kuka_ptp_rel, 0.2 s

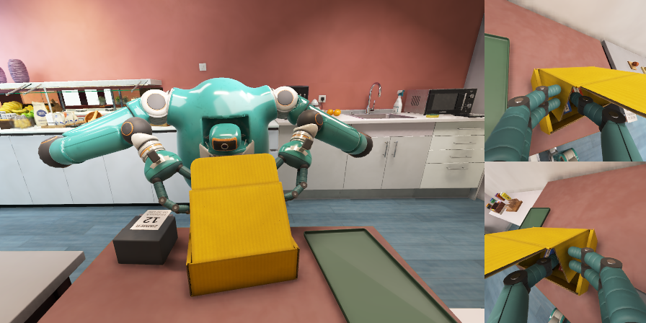R joints 41 66 -29 140 -126 61 -28, 426 -120 967, 53 53 -66, 33 -85 -41, 13, tips 0 -17 146, 12 12 146, -12 13 146. L joints 40 57 -26 140 -128 68 -30, 425 100 971, 53 -55 -65, -34 -84 42, 14, tips 0 16 146, 12 -15 147, -12 -15 147. Torso joints 466. Base. Camera 889 -68 1212, -94 15 -31, 17 99 -3

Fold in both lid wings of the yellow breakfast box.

R: PTP_REL {A1 -0.03, A2 -0.04, A3 0.00, A4 0.06, A5 -0.08, A6 0.05, A7 0.04}
R: GRIP(16.6)
R: SET_middle({middle_x 0.0, middle_y 1.3, middle_z 0.0})
L: GRIP(18.6)
L: SET_index({index_x 0.0, index_y -1.1, index_z -0.5})
L: SET_middle({middle_x 0.0, middle_y -1.1, middle_z -0.5})
